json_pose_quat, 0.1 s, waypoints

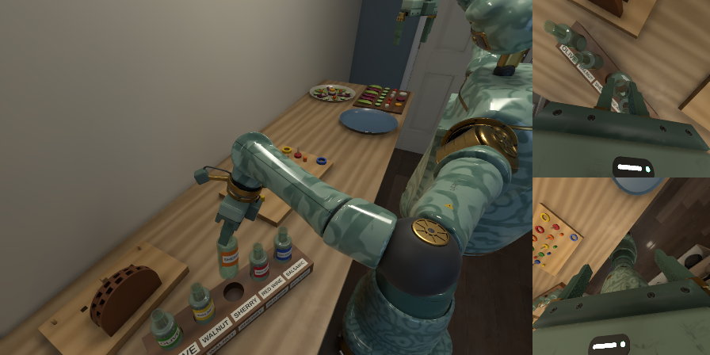R 310 -302 461, 0 0 -100, -56 -83 0, 110. L 433 555 197, 23 27 -93, 35 -92 -18, 25. Base. Camera 131 814 653, 47 -64 -61, -82 -58 -2
{"right": {"position": [0.310, -0.302, 0.461], "rotation": [0.002, -0.956, 0.293, 0.000], "gripper": 0.110}, "left": {"position": [0.433, 0.555, 0.197], "rotation": [0.116, -0.970, -0.165, -0.139], "gripper": 0.025}, "base": [0.000, 0.000, 0.000]}

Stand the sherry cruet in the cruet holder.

{"right": {"position": [0.309, -0.302, 0.461], "rotation": [0.002, -0.957, 0.288, 0.004]}, "left": {"position": [0.410, 0.569, 0.187], "rotation": [0.118, -0.970, -0.165, -0.136], "gripper": 0.014}, "base": [0.000, -0.001, 0.000]}
